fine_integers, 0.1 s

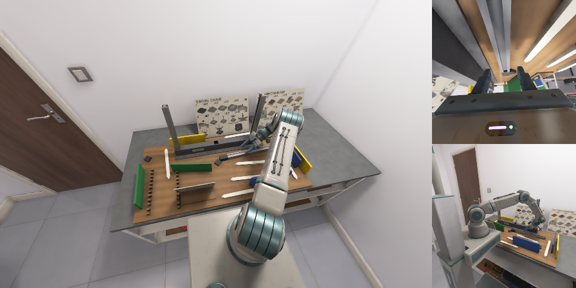R 572 -183 82, -4 70 -71, -100 -6 0, 54. Base. Head -11 49. Camera 0 135 855, 64 -13 -76, -20 -98 0
57236,-18287,8249,-18236,17110,7519,5380,0,0,0,-1992,8588

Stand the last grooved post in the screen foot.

57243,-18293,6237,-18235,17115,7527,5380,-5,0,0,-1967,8589
